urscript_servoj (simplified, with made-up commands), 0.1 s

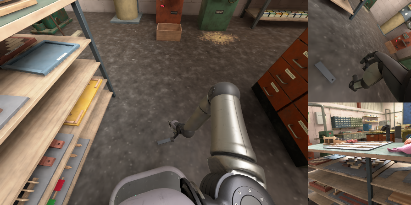R joints 96 31 7 103 -24 40 -18, 425 -223 199, 2 3 -100, 99 14 2, 25, tips 13 13 90, 13 65 92, 5 36 62, -8 34 56. Torso joints 292. Base. Head -14 53. Camera 123 -20 957, 59 -15 -80, -25 -97 0
servoj([1.6761, 0.5478, 0.1148, 1.7998, -0.4200, 0.6955, -0.3089])
rq_move(176)
set_thumb([0.013, 0.013, 0.090])
set_index([0.013, 0.065, 0.092])
set_middle([0.005, 0.036, 0.062])
set_ring([-0.008, 0.034, 0.056])
set_torso([0.292])
set_base([0.000, 0.000, 0.0000])
set_head([-0.2484, 0.9193])

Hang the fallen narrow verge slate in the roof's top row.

servoj([1.4293, 0.4167, 0.2092, 1.6076, -0.2337, 0.7742, -0.3018])
set_index([0.014, 0.065, 0.092])
set_ring([-0.008, 0.034, 0.055])
set_base([0.000, 0.000, -0.0003])
